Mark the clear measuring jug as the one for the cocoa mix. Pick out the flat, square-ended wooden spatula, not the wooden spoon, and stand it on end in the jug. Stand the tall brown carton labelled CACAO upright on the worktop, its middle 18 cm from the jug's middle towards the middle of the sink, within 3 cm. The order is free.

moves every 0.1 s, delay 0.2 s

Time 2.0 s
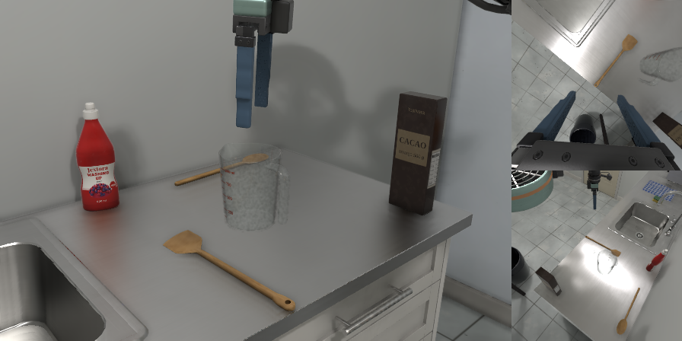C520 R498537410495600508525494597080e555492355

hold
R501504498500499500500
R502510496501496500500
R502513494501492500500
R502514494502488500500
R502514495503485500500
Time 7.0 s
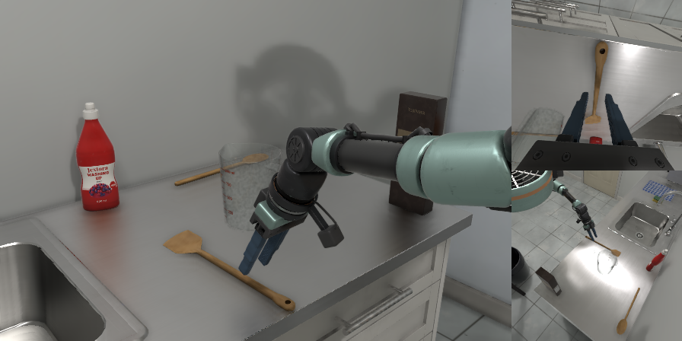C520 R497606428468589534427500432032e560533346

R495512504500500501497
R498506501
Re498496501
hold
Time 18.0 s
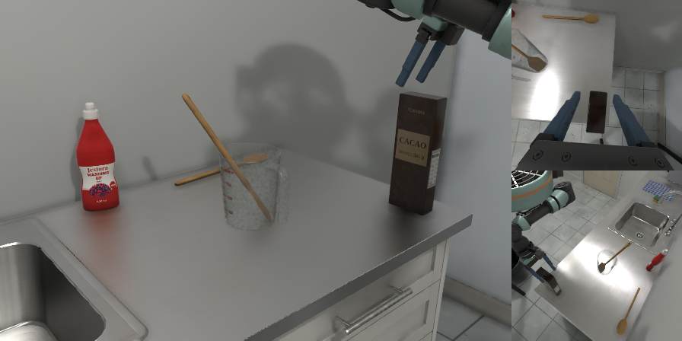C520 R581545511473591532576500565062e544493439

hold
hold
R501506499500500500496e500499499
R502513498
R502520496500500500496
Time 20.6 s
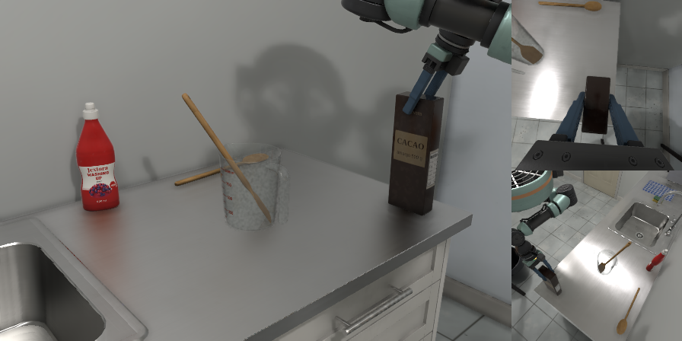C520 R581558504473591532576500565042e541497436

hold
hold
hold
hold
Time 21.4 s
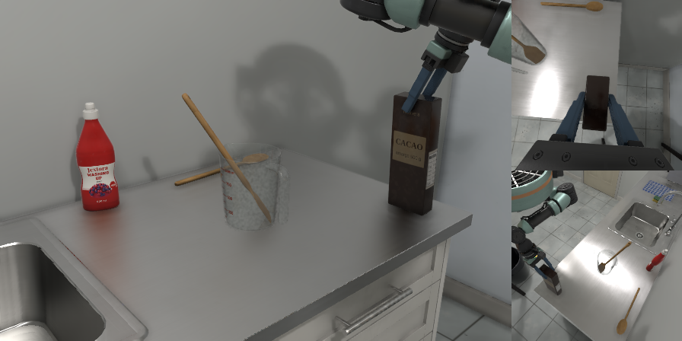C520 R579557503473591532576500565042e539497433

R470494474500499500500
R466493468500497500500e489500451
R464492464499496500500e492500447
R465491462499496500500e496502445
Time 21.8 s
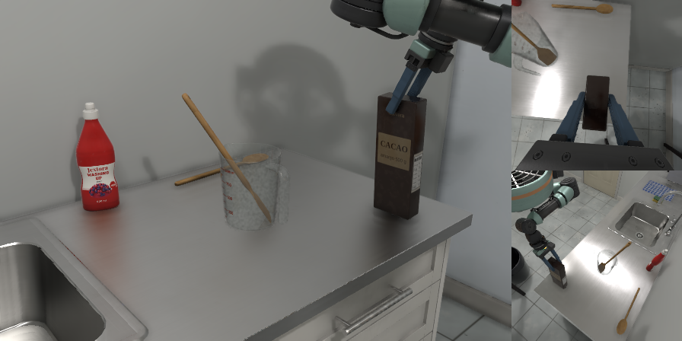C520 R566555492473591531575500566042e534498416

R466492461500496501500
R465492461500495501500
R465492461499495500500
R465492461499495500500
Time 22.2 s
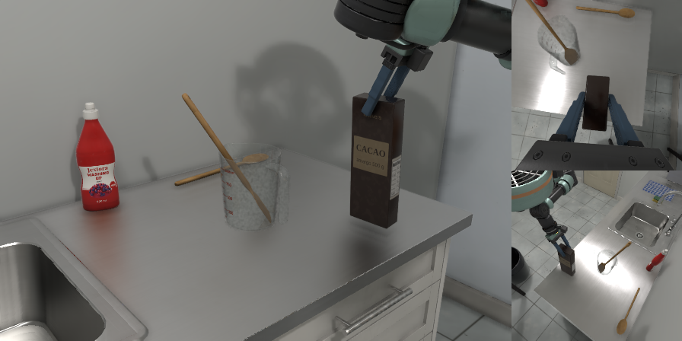C520 R550552475470591529571501571042e533501391

R464492463500496501500
R462493465500496500500e517511459
R460493468500495500500e517508466
R457493473500495501500e514507475
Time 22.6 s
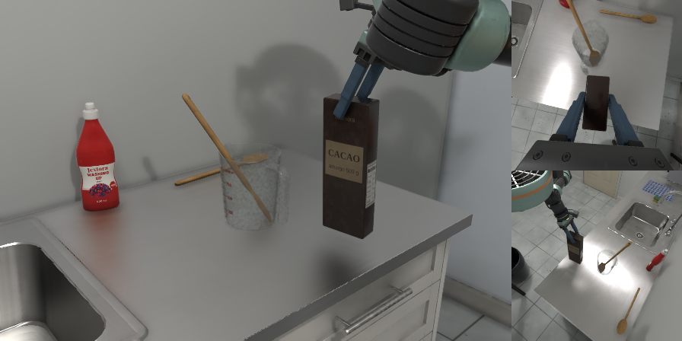C520 R536549460468591527566501575042e538505374

R453493478500496501500e510506483
R451495484500496500500e504503494
R449496491500495500500
R448497498499495501500
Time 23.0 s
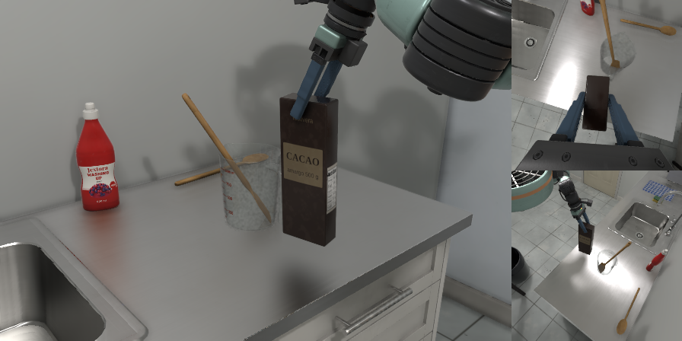C520 R516546449467591524561501579042e544509362

R449499504499496501500
R449500509500496501500
R450501513500495501500e486497528
R450502517500496501500e485496534
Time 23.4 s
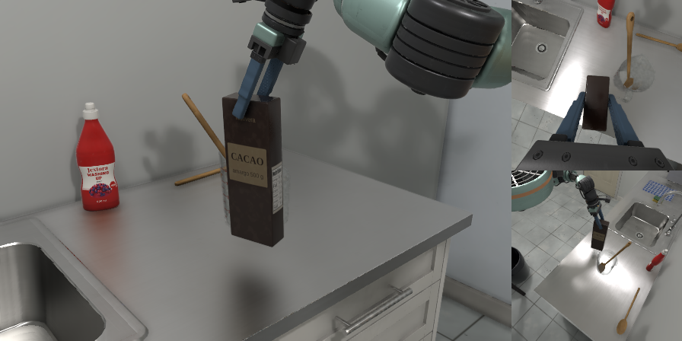C520 R493546448465592520556502583042e541510366

R452504520500497501500e486497537
R455507522
R460510521501499501500
R471514517
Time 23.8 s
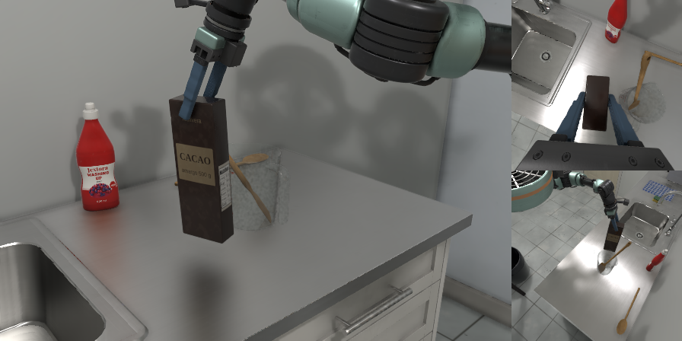C520 R471549455464592518551503586042e534509381

R482515513
R492513508
R498509504500500500500
R501505501
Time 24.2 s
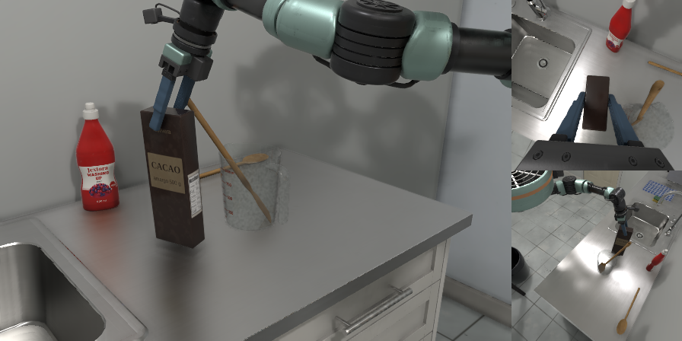C520 R459556462463591518550503586042e531513394

hold
hold
hold
R500501501500500500521
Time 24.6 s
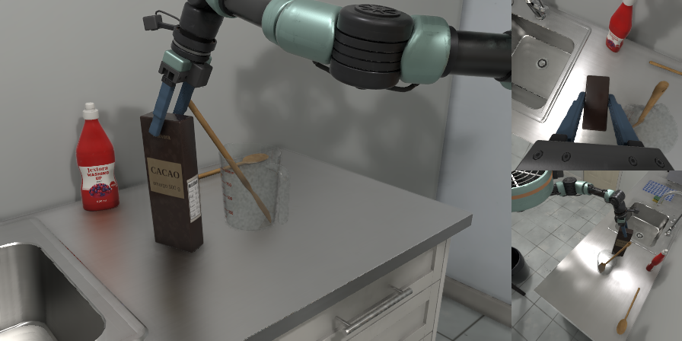C520 R459557462463591518550503586041e531513394

hold
R500500500
hold
R502496499500500500508
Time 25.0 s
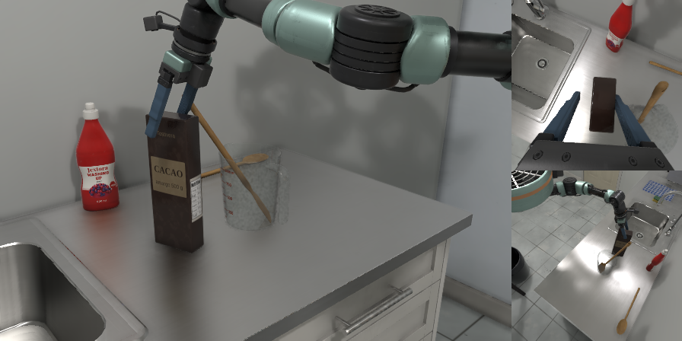C520 R459557462463591518550503586063e531513395

R504489498
R508480496500500500509
R513470494e503482491
R515464492
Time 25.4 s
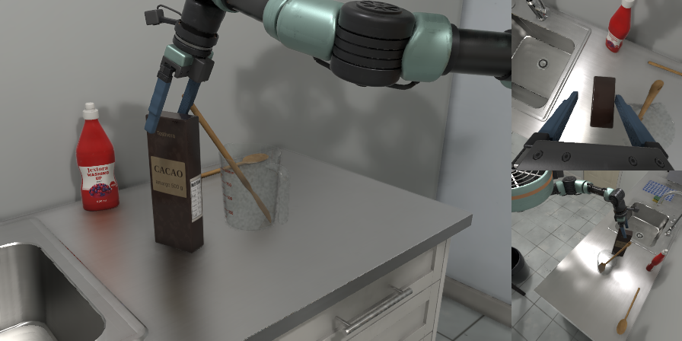C520 R461552461463591518550503586080e531511393

R515463493
R513469494
R509477496500500499500
R505486497
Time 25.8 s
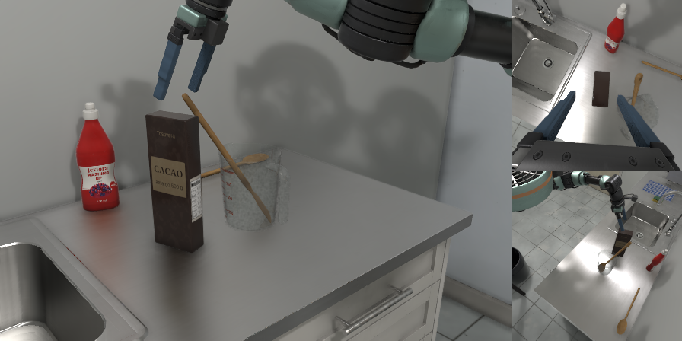C520 R467537458463591518550503586080e533503389

hold
R501499500
hold
R500500500
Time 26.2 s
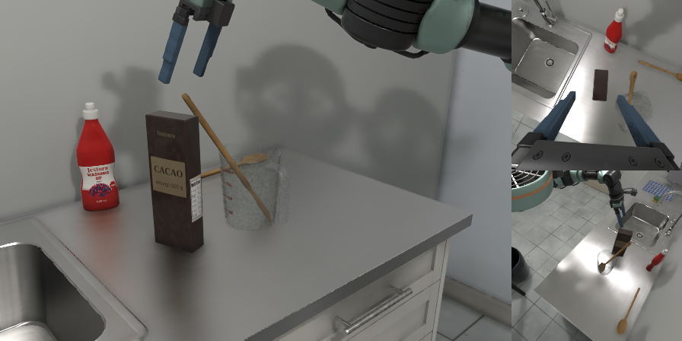C520 R469533457464591518550503586080e534502389

hold
hold
hold
hold
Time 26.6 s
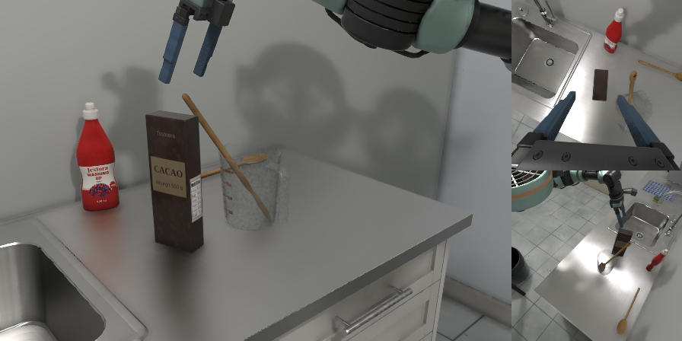C520 R469533457464591518550503586080e534502389

hold
hold
hold
hold
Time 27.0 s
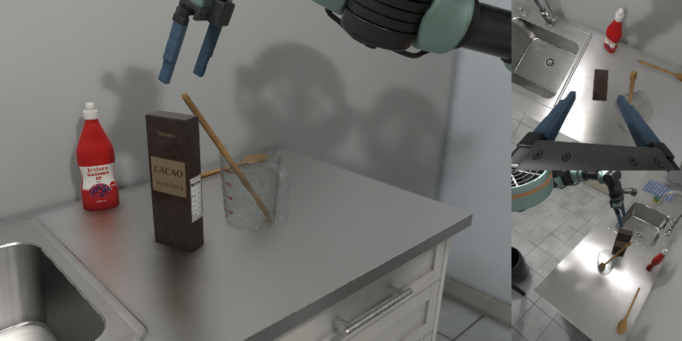C520 R469533457464591518550503586080e534502389

done
